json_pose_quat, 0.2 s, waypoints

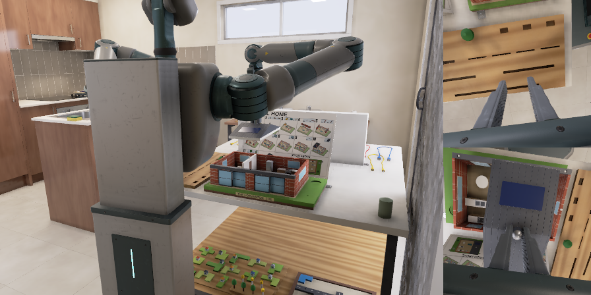R 479 -159 254, 0 -1 -100, 13 99 -1, 17. L 499 170 178, 0 0 -100, -99 11 0, 39. Base. Camera -807 -486 478, 91 34 -25, 34 -94 -2
{"right": {"position": [0.479, -0.159, 0.254], "rotation": [0.002, -0.064, -0.998, 0.006], "gripper": 0.017}, "left": {"position": [0.499, 0.170, 0.178], "rotation": [0.001, -0.667, 0.745, 0.002], "gripper": 0.039}, "base": [0.000, 0.000, 0.000]}

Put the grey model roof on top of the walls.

{"right": {"position": [0.463, -0.102, 0.213], "rotation": [0.002, -0.060, -0.998, 0.000], "gripper": 0.007}}
